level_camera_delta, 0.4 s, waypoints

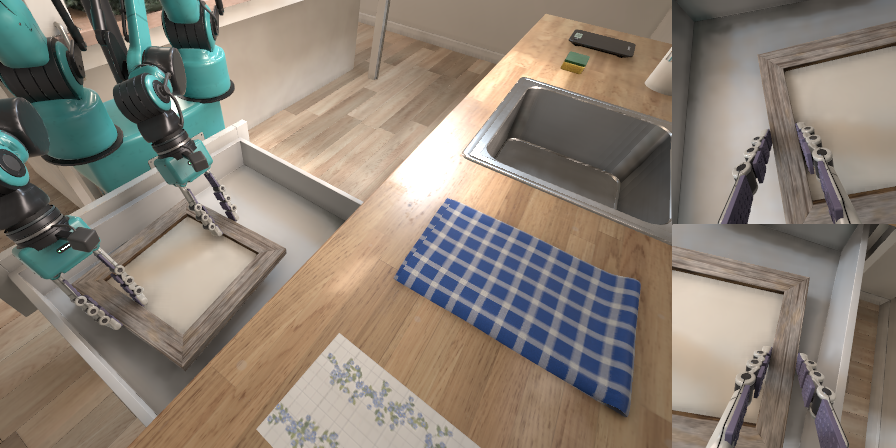R -319 525 265, 39 89 -22, -50 1 -86, 37. L -202 524 466, 39 89 -23, -50 0 -87, 37. Camera 592, 5 75 66, 100 -6 0

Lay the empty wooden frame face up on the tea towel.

R525353495499503500490 L532353491500503499463
